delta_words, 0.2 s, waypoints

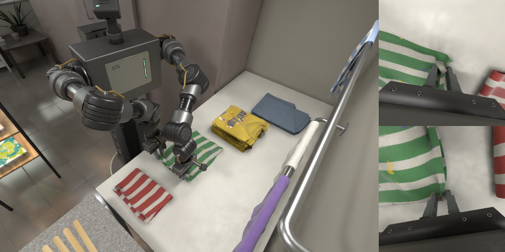R -114 815 585, 15 99 -7, -64 5 -77, 21. L 12 816 478, 3 100 3, -64 4 -77, 22. Base. Camera 1649, 3 72 70, 100 -4 0

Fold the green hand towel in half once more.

R right 3 down 3 away 2 tipaway 0 close 2 L right 2 down 3 away 2 tipaway 0 close 2 B500500500
